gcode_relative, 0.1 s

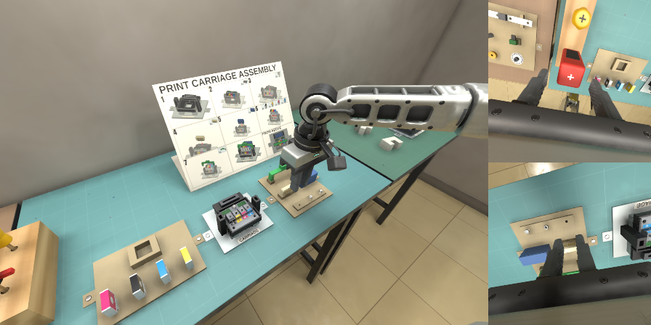R 417 -263 81, -1 0 -100, -26 96 0, 20. L 355 315 248, 0 0 -100, 26 -97 0, 64. Base. Camera 121 -26 451, 73 -23 -65, -30 -95 0

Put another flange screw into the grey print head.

T1 G91 G1 X-1.0 Y-12.5 Z-9.7
